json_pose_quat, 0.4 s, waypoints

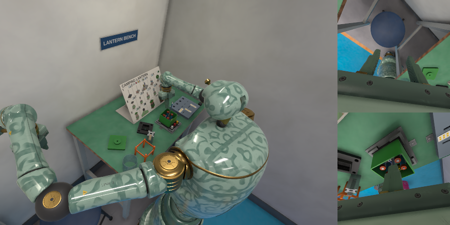R 532 -214 120, -35 3 -94, -7 -100 0, 0. L 457 547 254, 0 0 -100, 67 -74 0, 58. Base. Camera -75 497 923, 47 -57 -67, -63 -75 20
{"right": {"position": [0.532, -0.214, 0.120], "rotation": [0.007, -0.983, 0.035, 0.180], "gripper": 0.000}, "left": {"position": [0.457, 0.547, 0.254], "rotation": [0.000, -0.933, -0.360, -0.001], "gripper": 0.058}, "base": [0.000, 0.000, 0.000]}

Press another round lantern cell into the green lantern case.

{"right": {"position": [0.509, -0.181, 0.112], "rotation": [-0.017, -0.980, -0.140, 0.141]}}
